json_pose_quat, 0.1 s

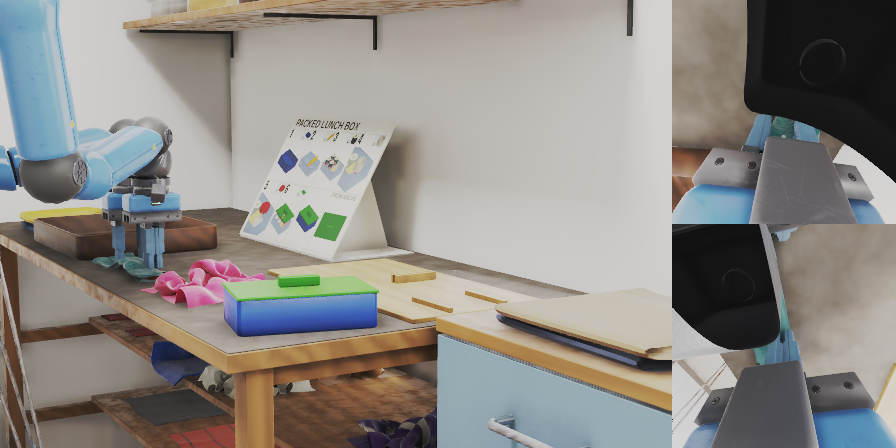R 380 26 25, 0 0 -100, 99 -10 0, 5. L 389 146 17, 0 0 -100, -99 10 0, 34. Base. Camera -421 -1776 344, 55 83 -13, 83 -55 -1
{"right": {"position": [0.380, 0.026, 0.025], "rotation": [0.001, -0.742, -0.671, 0.002], "gripper": 0.005}, "left": {"position": [0.389, 0.146, 0.017], "rotation": [0.001, -0.671, 0.742, 0.000], "gripper": 0.034}, "base": [0.000, 0.000, 0.000]}

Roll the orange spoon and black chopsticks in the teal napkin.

{"right": {"position": [0.380, 0.027, 0.023], "gripper": 0.013}, "left": {"rotation": [0.001, -0.671, 0.742, -0.001]}}
